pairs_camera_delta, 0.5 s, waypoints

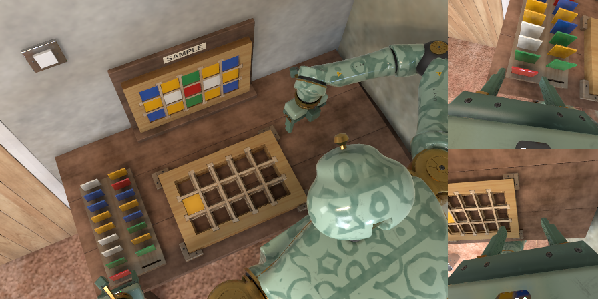R 219 -81 1309, 1 42 91, 84 -50 22, 72. L -292 369 1284, -24 -21 95, 92 -37 15, 72. Base. Camera 1384, -2 -42 -91

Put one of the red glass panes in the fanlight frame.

R: position x=+0 y=+0 z=+0 | L: position x=-3 y=-3 z=+16 rotation rx=+0.0 ry=-0.1 rz=-0.1 | base forward=+0 left=+0 turn_left=+0.0
